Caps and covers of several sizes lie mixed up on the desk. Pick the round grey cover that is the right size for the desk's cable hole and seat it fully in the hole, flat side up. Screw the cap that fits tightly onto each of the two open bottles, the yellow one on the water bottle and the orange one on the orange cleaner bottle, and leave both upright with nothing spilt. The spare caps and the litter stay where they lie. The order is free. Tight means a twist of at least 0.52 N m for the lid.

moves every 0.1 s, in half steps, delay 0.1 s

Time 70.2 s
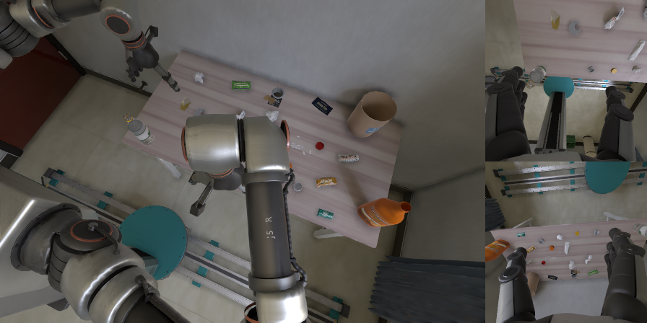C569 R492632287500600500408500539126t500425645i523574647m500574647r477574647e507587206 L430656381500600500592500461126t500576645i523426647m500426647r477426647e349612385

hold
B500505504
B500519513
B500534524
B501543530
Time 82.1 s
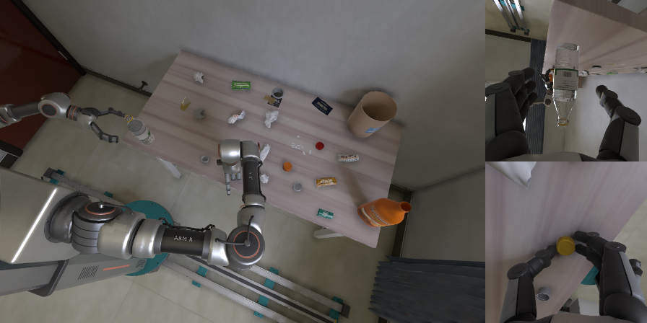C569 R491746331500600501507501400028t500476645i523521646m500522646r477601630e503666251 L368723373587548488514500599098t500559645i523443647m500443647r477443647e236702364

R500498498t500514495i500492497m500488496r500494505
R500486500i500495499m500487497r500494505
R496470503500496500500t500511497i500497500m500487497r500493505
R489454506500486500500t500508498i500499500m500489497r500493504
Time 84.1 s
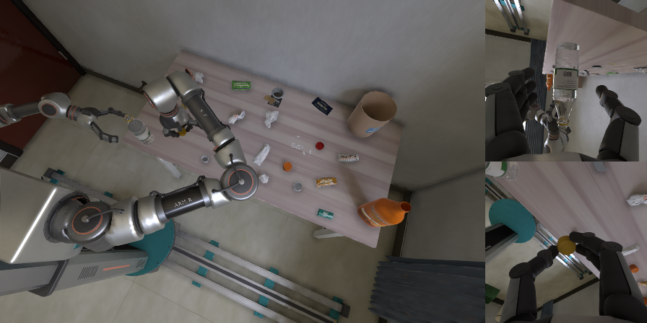C569 R443695355501600500582499557025t500479645i523514644m500522647r477577645e498658297 L368723373587548488514500599098t500559645i523443647m500443647r477443647e236701364

R430456536500416502500e467446567
R426466536502416500500e461452568
R424478536500418500500e455460569
R421488541500418500500e451476569
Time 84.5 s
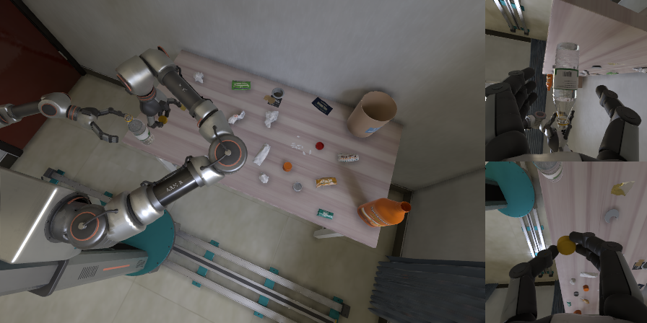C569 R427686362500600500532500595025t500479645i523514644m500522647r477577645e491646313 L368723373587548488514500599098t500559645i523443647m500443647r477443647e236702364

R419494541500416502500
R417496542500416502500
R422498539500422502500
R432498533502430500500
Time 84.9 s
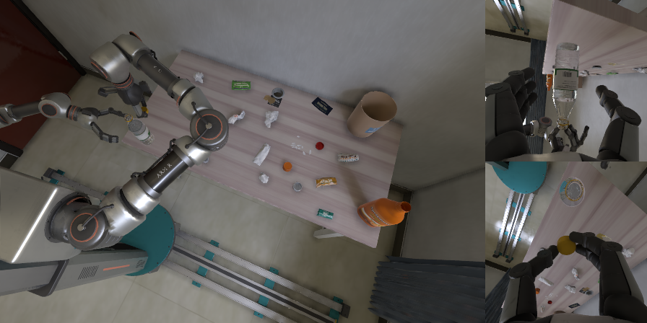C569 R409684371500600499470501595025t500479645i523514644m500522647r477577645e478643329 L368723373587548488514500599098t500559645i523443647m500443647r477443647e236702364

R447498525502446500500
R464498517500464502500
R481500509500480502500t500511496i500497499m500486495
R494500503502492500500t500508497i500499500m500487496
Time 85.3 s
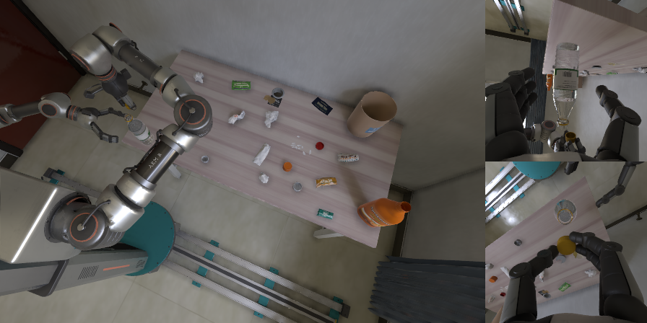C569 R397683377500600499434501575025t500479645i523514644m500522647r477577645e468643338 L368723373587548488514500599098t500559645i523443647m500443647r477443647e236702364

hold
R500500500i500498500
hold
L504502499
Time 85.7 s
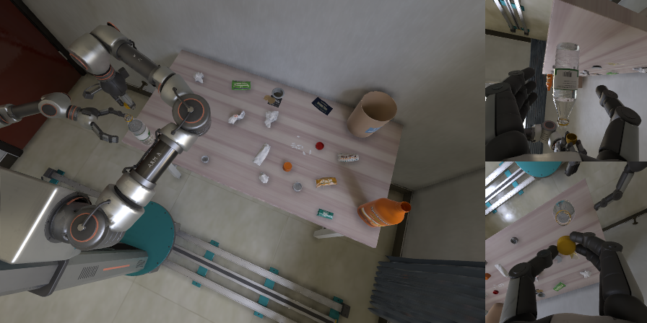C569 R396683378500600500431500572025t500479645i523515645m500522647r477577645e467643338 L368723373587548488514500599098t500559645i523443647m500443647r477443647e236702364

L512504498
L524506497
L538510495
L548512494
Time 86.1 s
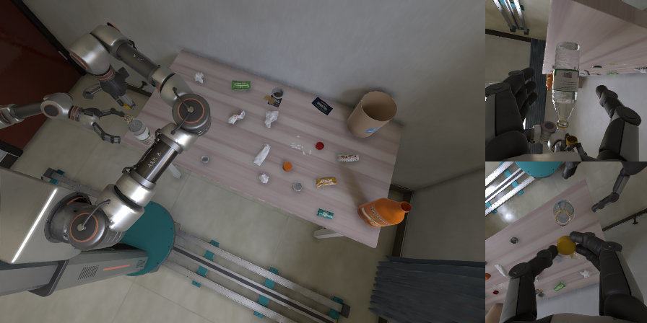C569 R396683378500600500431500572025t500479645i523514645m500522647r477577645e467643338 L371724373587548488514500599098t500559645i523443647m500443647r477443647e239703365

L552512493
L550512495
L550514493
L542512494
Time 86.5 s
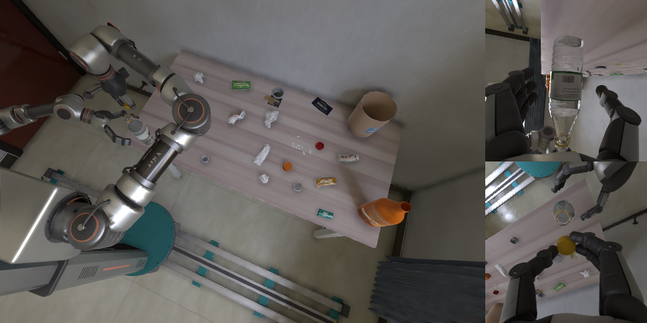C569 R396683378500600500431500572025t500479645i523514645m500522647r477577645e467643338 L381726371587548488514500599098t500559645i523443647m500443647r477443647e249707368

L528506496
L516504498
hold
hold
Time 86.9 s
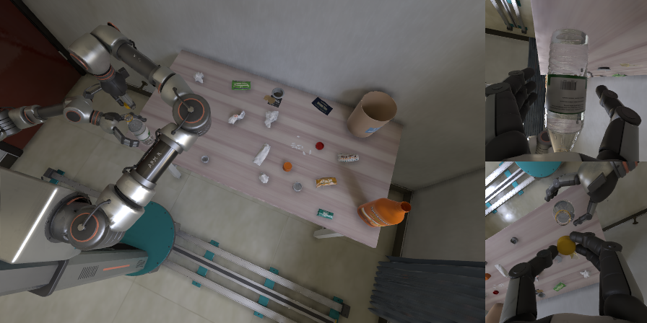C569 R396683378500600500431500572025t500479645i523514645m500522647r477577645e467643338 L388728371587548488514500599098t500559645i523443647m500443647r477443647e255710369

hold
Lt500494500i500504500m500504500r500504500
hold
Li500504500m500504500r500504500
Li500504500m500504500r500504500
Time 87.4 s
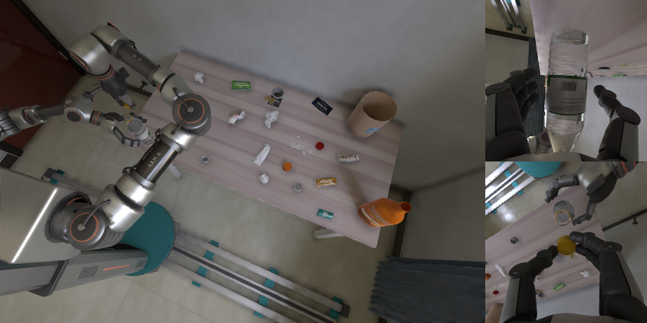C569 R396683378500600500431500572025t500479645i523514645m500522647r477577645e467643338 L388728371587548488514500599089t500554645i523447647m500447647r477447647e256710369

Li500504500m500504500r500504500
Lt500498500i500504500m500504500r500504500
Lt500497500i500504500m500504500r500504500
Lt500496500i500504500m500504500r500504500
Lt500496500i500505500m500505500r500505500
